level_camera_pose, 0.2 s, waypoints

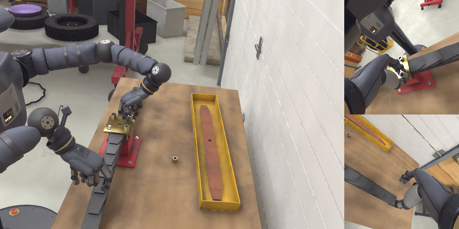R -167 692 715, 0 100 0, 99 0 -10, 61, tips 15 9 125, 24 85 126, 6 85 126, -10 40 66, -22 39 60. L -98 745 1146, 0 100 -2, 99 0 13, 11, tips 16 -34 124, 23 -62 125, 6 -59 124, -10 -43 56, -22 -42 50. Base. Camera 892, 5 53 85, 100 -8 0
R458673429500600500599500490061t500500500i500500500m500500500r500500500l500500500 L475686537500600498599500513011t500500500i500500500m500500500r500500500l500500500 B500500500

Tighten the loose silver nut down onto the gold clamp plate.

Ri500499500l501500499 L475686537500600500596500471000t502481493i498511496m500506497l501501501
